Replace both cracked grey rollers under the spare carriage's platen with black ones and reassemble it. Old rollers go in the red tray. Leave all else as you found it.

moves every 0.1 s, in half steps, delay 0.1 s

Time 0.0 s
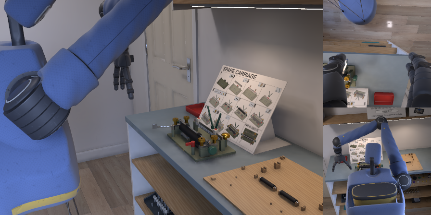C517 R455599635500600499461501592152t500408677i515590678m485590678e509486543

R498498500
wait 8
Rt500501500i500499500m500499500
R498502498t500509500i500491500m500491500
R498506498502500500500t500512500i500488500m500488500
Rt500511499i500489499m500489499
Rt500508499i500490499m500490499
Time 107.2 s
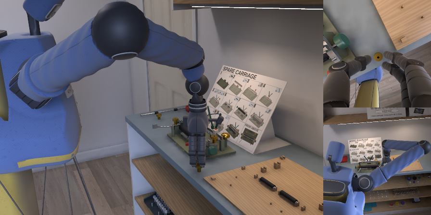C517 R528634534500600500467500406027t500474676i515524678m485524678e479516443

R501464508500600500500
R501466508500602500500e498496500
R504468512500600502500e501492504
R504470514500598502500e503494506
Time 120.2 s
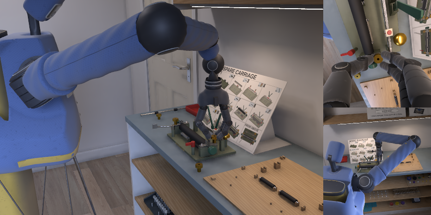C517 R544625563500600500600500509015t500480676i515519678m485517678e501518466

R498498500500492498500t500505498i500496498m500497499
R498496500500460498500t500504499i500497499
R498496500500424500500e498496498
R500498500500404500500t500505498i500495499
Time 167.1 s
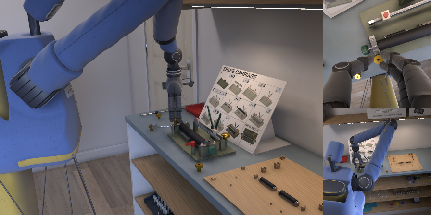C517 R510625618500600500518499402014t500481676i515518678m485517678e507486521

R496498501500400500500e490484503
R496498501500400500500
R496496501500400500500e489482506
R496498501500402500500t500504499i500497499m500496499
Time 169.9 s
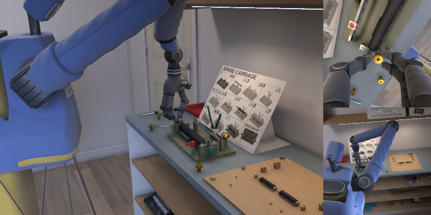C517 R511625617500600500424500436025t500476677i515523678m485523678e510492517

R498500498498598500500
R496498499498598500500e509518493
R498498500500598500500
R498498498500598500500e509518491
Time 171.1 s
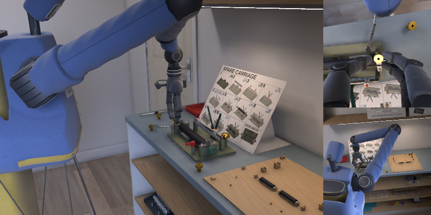C517 R510625616500600500496500600025t500476677i515523678m485523678e515503513

R496502503500598500500t500503500i500496500m500497500
R496502503500598500500t500505500i500495500m500495500e508518497
R494502503500598502500t500505500i500495500
R496500503500582500500t500501500i500499500m500501500
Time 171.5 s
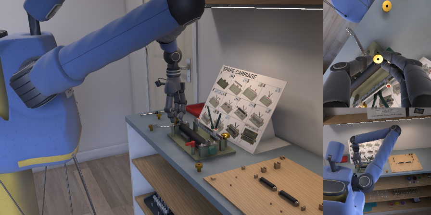C517 R510625616500600500563500578018t500479677i515519678m485520678e517507513

R498500502500544500500t500502499i500498499m500499499
Rt500505498i500497499m500497499
Rm500496499
Rt500503499i500498499m500499500
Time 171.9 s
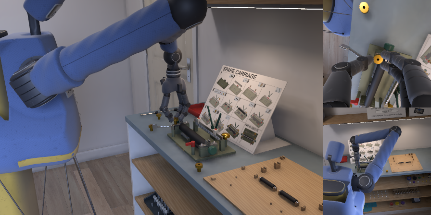C517 R509626617500600500582500557016t500480676i515518678m485518677e517508513

R498498500500482500500t500502499i500499499m500501500e496494499
R498498500500444500500i500498499
R500496500500414498500t500503499i500497499m500499500
R500496500500404498500t500504499i500496499e494488499
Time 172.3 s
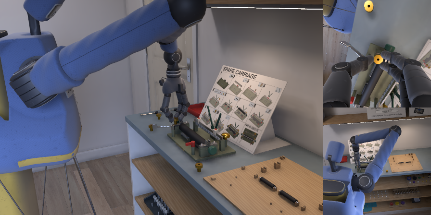C517 R509626616500600500565500576016t500480676i515519678m485518677e517507513

R500496500500400500500t500504498m500497499
R500496502500400500500t500505498i500495498e492486501
R500498502500402498500
R500496502500400498500t500506498i500493498m500496499e492486503
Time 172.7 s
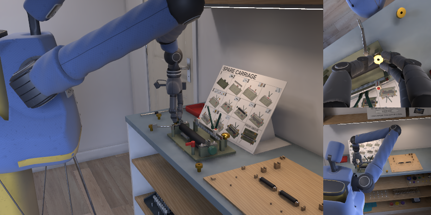C517 R510626616500600500499500600014t500481676i515519678m485517677e515503513

R500496502500400500500
R500496502500402500500e493486505
R498498502500402498500
R499498504500400498500t500505499
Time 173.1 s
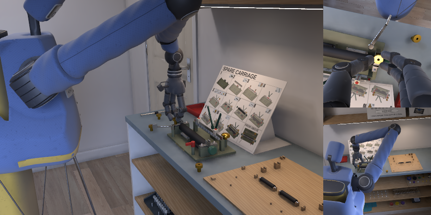C517 R511626616500600500434500575014t500482675i515519678m485517677e514500514

R498498502500402498500e493486505
R498498502500400498500
R499496504500400498500e491482507
R498498502500402500500
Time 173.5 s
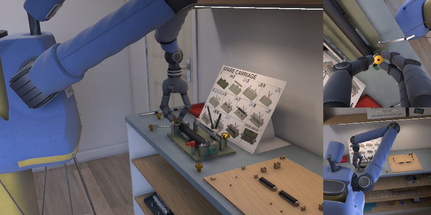C517 R511626617500600500402500522014t500481676i515518678m485517677e512497516

R498498502500400500500e493484505
R496498503500400498500
R496498503500400498500
R496498503500398498500e491486507
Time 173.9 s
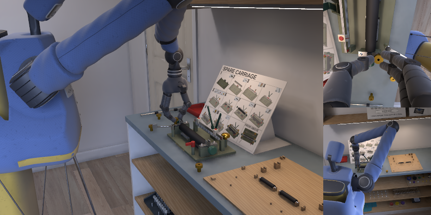C517 R511626617500600500416500445014t500481676i515518678m485517677e510493518

R496498503500398500500
R496496503500396500500e489482508
R496498501500396500500
R496498501500396498500
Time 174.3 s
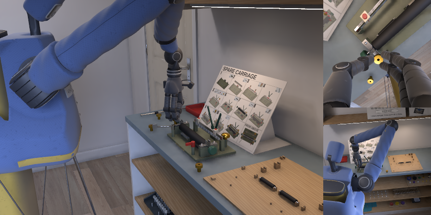C517 R510625618500600500475500403014t500481676i515518678m485517677e508489520

R496498501500398498500e491484505
R496498501500398498500
R496498501500400500500e489482506
R498498500500400500500
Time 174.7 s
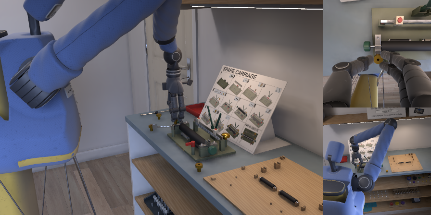C517 R509626617500600500547500412014t500481676i515518678m485517677e506485522

R498496500500402500500e489482506
R496498501500402498500t500505498i500496499
R496498501500400498500t500502499i500498499m500499499e489484506
R498498500500400500500t500499500i500501500m500501500
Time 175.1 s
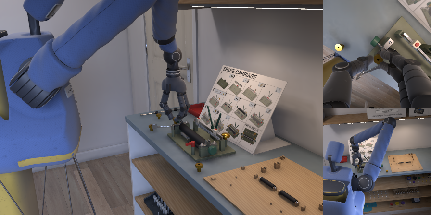C517 R509625617500600500590500455014t500481676i515518678m485517677e504482523

R498496500500414500500t500498500i500502500m500502500e490486503
R498498502500448500500t500497500i500503500m500503500
Rt500497500i500503500m500504500
hold
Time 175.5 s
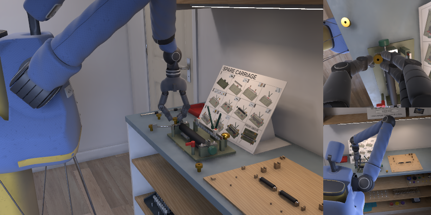C517 R509625617500600500599500512018t500479676i515520678m485519677e501479525

hold
R496496501500540500500t500499500i500501500
R496494503500580500500m500501501e510516486
R498494502500598500500m500501501
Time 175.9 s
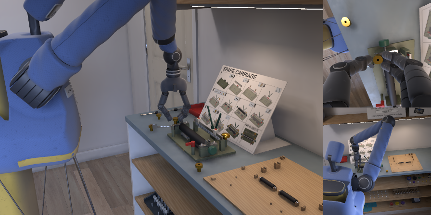C517 R509625617500600500600500495023t500476677i515522678m485521677e502480523

R499494504500598500500e512518488
R499494504500600500500m500501500
R501496504500600500500e513520490
R501498504500600500500
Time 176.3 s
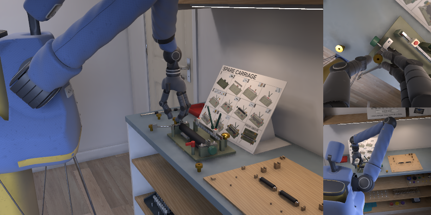C517 R509624617500600500572500431024t500476677i515522678m485523678e505484522

R500498502500598500500e513522490
R500498502500600500500
R500498502500602500500e513520490
R500498502500604502500
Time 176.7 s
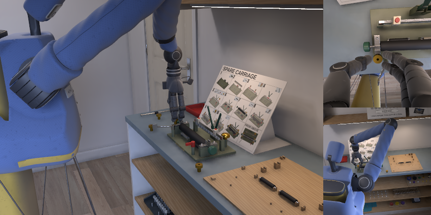C517 R510624618500600500508500400024t500476677i515523678m485523678e507488520

R500498502500604500500e513520490
R500498500500604500500
R498498500500602500500e511520492
R500498498500602502500
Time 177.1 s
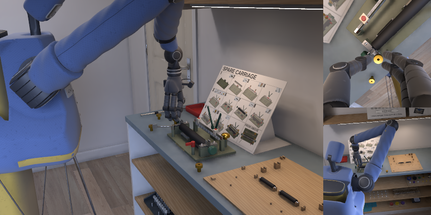C517 R511624618500600500446500416024t500476677i515523678m485523678e509491518

R498498500500600500500e511520492
R498498500498600500500
R498498500498600500500e509518493
R498498500500598502500
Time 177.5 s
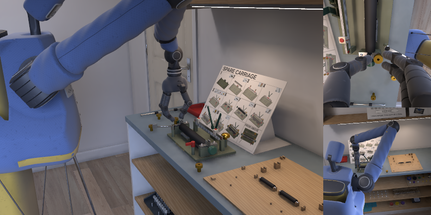C517 R511624617500600500402500482024t500476677i515523678m485523678e511495516

R497498496500598500500e508520487
R498498498500598500500
R496498501500598500500e509516493
R496500501500598502500
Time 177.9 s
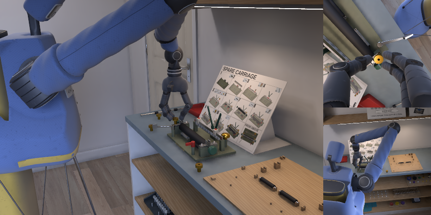C517 R511624616500600500414500551024t500476677i515523678m485523678e513499514

R496498501500600500500e507518493
R496498501500600500500
R494498501500598500500e507516493
R494498501500598502500
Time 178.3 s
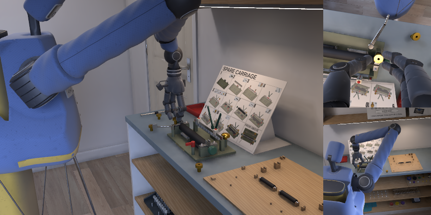C517 R510624616501600500468500595024t500476677i515523678m485523678e514502513

R496500501500600502500e507518495
R496500501500600502500
R496502503500598500500t500505500i500495500m500495500
R494502503500598500500e510522497
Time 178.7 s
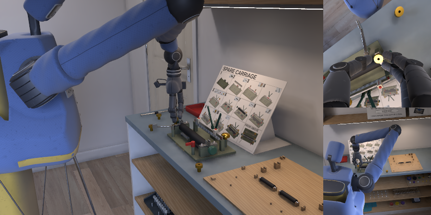C517 R510625616500600500538500592024t500476677i515522678m485523678e516506512

R495502505500596500500t500505500i500495500m500495500
R496500503500566500500t500501500i500499500m500500499
R498500500500528500500t500503498i500498499m500499499e502506498
R500498500500506500500t500506497i500497498m500496498
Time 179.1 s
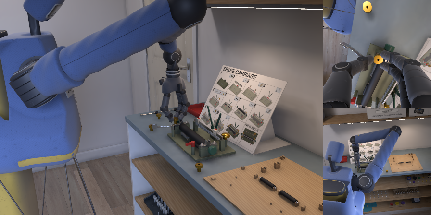C517 R509626617500600500581500558016t500480677i515518678m485519678e517508512

Ri500496498
R498498500500498500500t500507498i500495499m500495499
R500498500498468500500m500496499
R500498500498428500500e496492501
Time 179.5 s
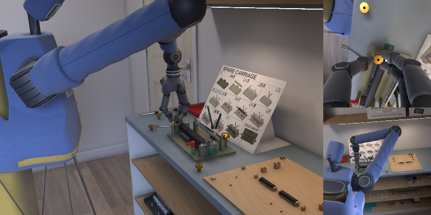C517 R509626616500600500581500559014t500481676i515518678m485518677e517508513

R500498500500406498500i500495498
R500498500500400498500m500497499e493488497
R502498500500398500500
R502498502500400500500e494486501
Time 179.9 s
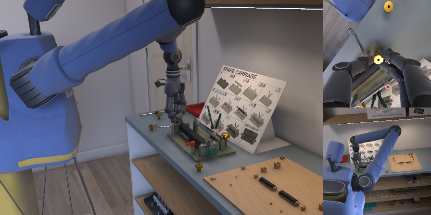C517 R510626616500600500537500593014t500481676i515518678m485518677e516505513

R500498502500402498500
R500498502500400498500e492484503
R500498502500402500500
R500498502500402500500
